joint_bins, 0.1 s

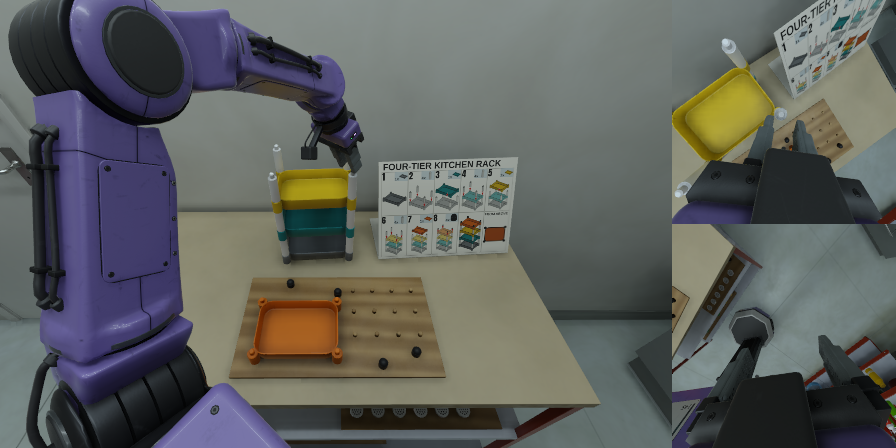R joints 165 -15 -52 100 52 -99 -23, 372 -454 475, 0 0 -100, 0 -100 0, 94. L joints 156 19 -8 87 10 -50 -9, 605 388 363, 40 -7 -91, -11 -99 3, 30. Torso joints 833. Base. Head 38 44. Camera 115 50 734, 57 44 -69, 61 -79 0

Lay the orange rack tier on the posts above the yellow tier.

128 128 128 128 128 128 128 255 129 124 124 135 131 132 138 80 128 128 128 128 128 128
